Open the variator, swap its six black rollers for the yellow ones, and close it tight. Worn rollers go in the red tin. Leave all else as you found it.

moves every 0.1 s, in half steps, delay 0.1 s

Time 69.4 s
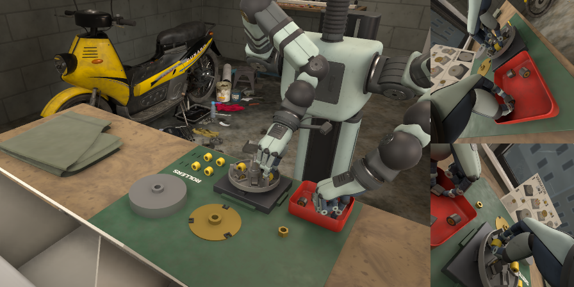C529 R531617413485598490443483419005t513526604i513551605m506537553r491536547e526533483 L558624389500600500598500482007t513474604i513448605m506462552r491464547e638544414

Rt500499500 Lt500506500i500494500m500501502r500501502
R500500504500498500500t500497500i500503500 L500496502t500505500m500500504r500501504
Rt500496500i500503500 L500486502m500500505r500502505e506502500
R500498502 L500470502m500500505r500501505
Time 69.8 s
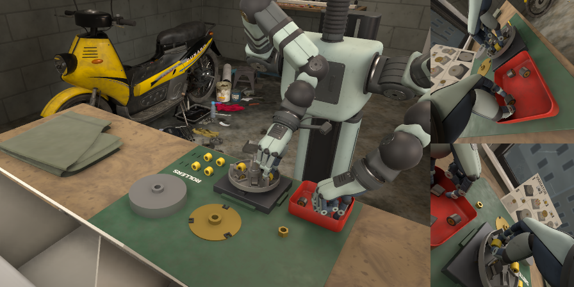C529 R531617413485598490444483419007t512525604i513553605m506537553r491536547e525533483 L558623389500600500598500483014t513479604i513443605m506462555r491465550e638544414

R500480502 L500448504m499500505r500501504
R500456504i500502500 L496432504500498500500m499501504r500500503
R496426506t500498500i499504500m500499504r500499503 L488426509m500501503
R489410513502500498500m500500505r500498505e482464541 L477432515498496500500m500501502
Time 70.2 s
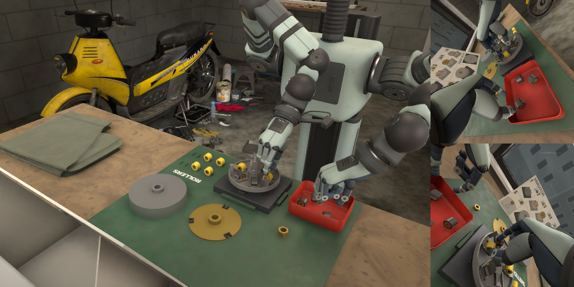C529 R531612413485598490444483419011t512522604i513555605m506537553r491536547e525531485 L558612389500600500599500483015t513480604i513442605m505463560r491466555e640540416

R459426528504500494500i500503500m500500505r500498506 L453452528498496500500
R428458545504500492500m500500505r500499505 L432476541500496500500m500500501
R401482559506500492500t500499501m500500504r500499504 L414492548500494500500
R387494565506500492500m499500504 L408496550500494500500
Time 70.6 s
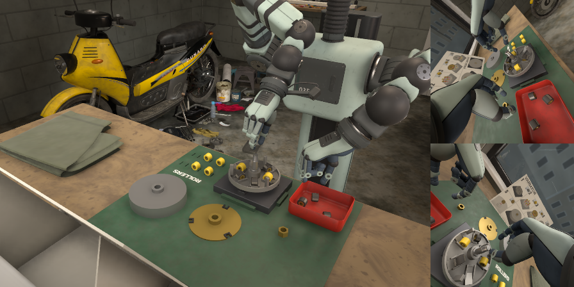C529 R521599419489599492444487418014t512521604i513559605m506537559r491534553e516524495 L547604395500600500599500486014t513480604i513442605m505464562r491466555e635535418

R385498570506500492500 L410498552500494502500
R389500569506500492500e408520584 L414498552500494502500
R397508565506500492500m500500501 L424500548
R410524554506500492500 L438504537
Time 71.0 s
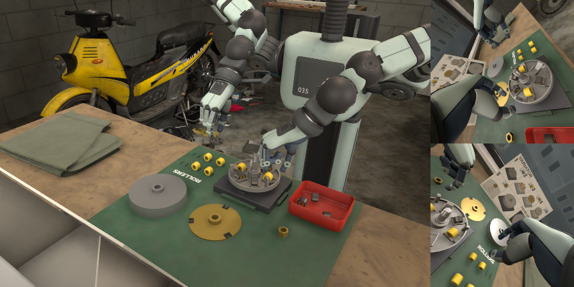C529 R497598433495600496443494418015t512520605i513559605m505537562r491533555e497525513 L528604406500600500600500491014t513480604i513442605m505464562r491466555e620534420

R444556535506500494500 L461510524
R475582515504500496500 L482516511500498502500
R496580502504500498500 L496512502
R502558500
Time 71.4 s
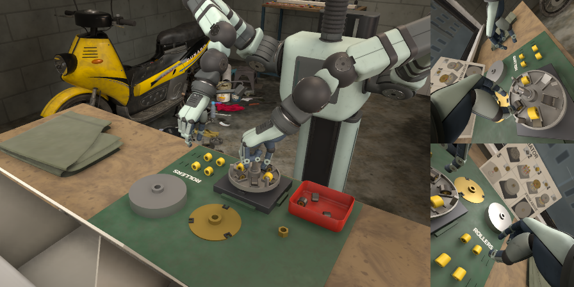C529 R486611439499600499443499418015t512520605i513559605m505537562r491533555e486532520 L520607410499600500600501492014t513480604i513442605m505464562r491466555e612535421

R504528502
R502508504
hold
hold
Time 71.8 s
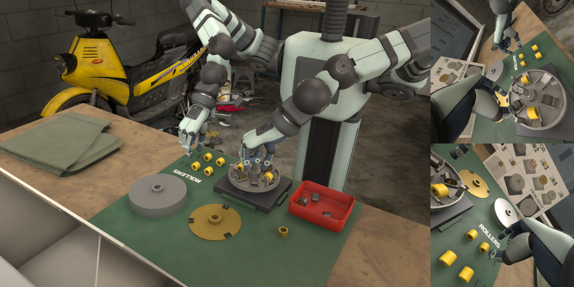C529 R486617439499600500443499418015t512520605i513559605m505537562r491533555e484535518 L521607410499600500600501492014t513480604i513442605m505464562r491466555e611535421

hold
hold
R502498500 L504500500e500508494
R504498500 L506500500e500508494
Le498504496
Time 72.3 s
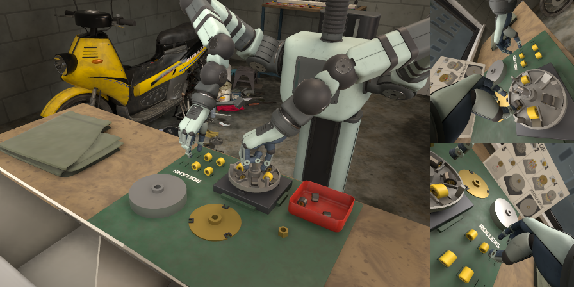C529 R486617439499600500443500418015t512520605i513559605m505537562r491533555e484535517 L521607410499600500600501491014t513480604i513442605m505464562r491466555e612535420

hold
hold
hold
R502522500 L500516502498500498500
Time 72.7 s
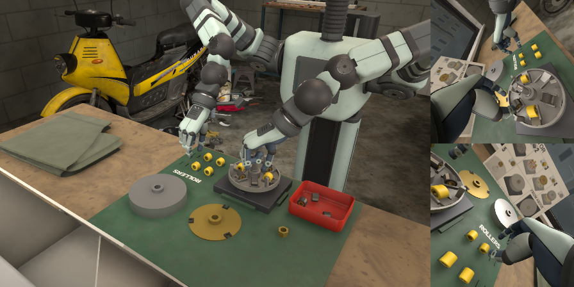C529 R486617439499600500443499418015t512520605i513559605m505537562r491533555e485535517 L521607410499600500600501491014t513480604i513442605m505464562r491466555e612535420

R502544500500500498500t501503500 L498534502t500498500i500501500
R500550500t501506500i500496501e485532483 L498540502t500495500i500504500
R500540502t500506500i500493501e487528487 L500532502i500508500
R502522502t500505500i500490500 L502516502500502500500t500496500i500505500
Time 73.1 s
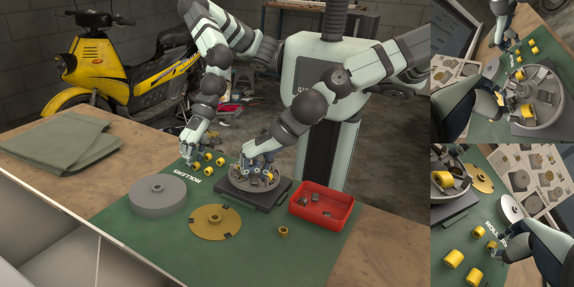C529 R486625439500600500443500418011t513523605i513558606m505537562r491533555e483539515 L520614410500600499600500492011t513477604i513443605m505464562r491466555e610538419

Rt500505500i500494500 Lt500496500i500505500
Rt500502499i500496499 Lt499500500i500501500
Rt500507498i501492498m500500499r500500499 L502500502t500496499i500505499m500500499
Rt501512496i502486495m500500497r500500498 Lt501491497i502510497m500500498r500500498
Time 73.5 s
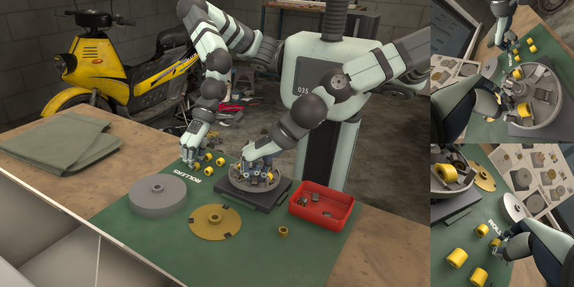C529 R487627439500600500443500418005t513526605i513552606m505537562r491533555e482540514 L521615410500600499600500491006t513475605i513448605m505464562r491466555e610539418

Rt502516495i503484494 Lt501485495i502514494m500500497
R502494502m500500497r500500497 L502494502i502513495m500500497r500500497
R502488502t502516494i503485494m500500497 L502488502t501485495i502514495m500500497
R502472502r500500498 L502470502m500500497r500500498
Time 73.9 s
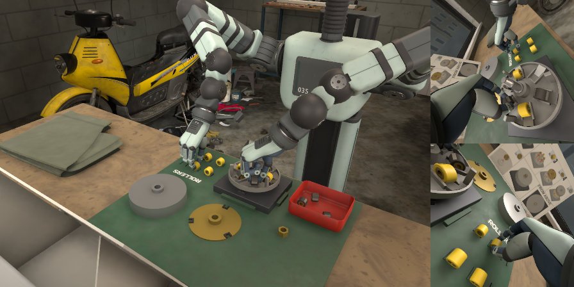C529 R486627439500600500443500418003t513527604i514550605m505537559r492534552e482540514 L521615410500600499600500491003t513473604i513451605m505463559r491466553e610539418

R502456502498496500500m500500497r500500498 L506456500r500500498
R502438502496474500500 L530450495m500500497r500500498
R504428504492448498500t502515495m500500498r500500498 L560456489500502500500
R514432501490430498500m500500498r500501498 L595472481500504500500m500500498r500499498
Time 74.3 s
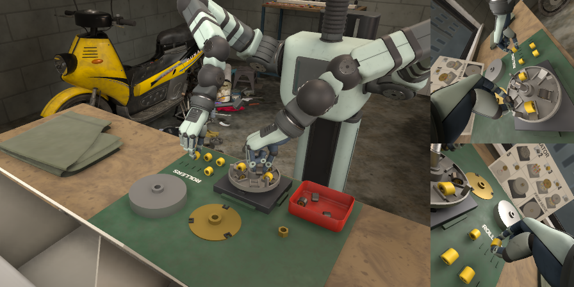C529 R486617439500600498453499411003t513528604i515550606m505537556r492534550e482537519 L524606409500600499600500491003t512473604i513451605m506463556r491466550e613535420

R528444495488420499500 L621490474500506500500m500500498r500499498e606502491
R543464486488416499500m500500498r500501498 L633500470502508500500
R555482481488414497500 L631502470502508500500
R561494481488414497500e485530483 L617508474500508500500m500499499r500499499
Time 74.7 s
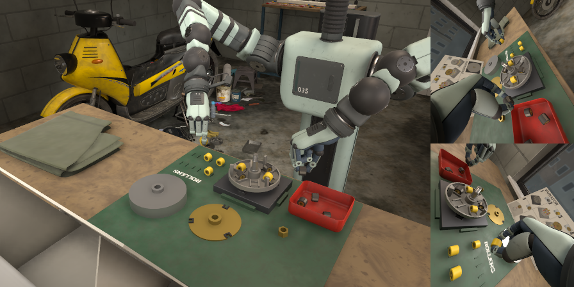C529 R493607437505599490509490401003t513528604i515550605m505537554r491535548e477541533 L549604403500600500599500486003t512473604i513451605m506463554r491465548e635534420

R561500483488414497500e490526464 L595516479500506498500
R559500483486414497500t503516495m500501499r500501499e498520448 L556530489
R559500483486414497500e507514434 L522538497
R559500481488416497500e514512421 L504528500
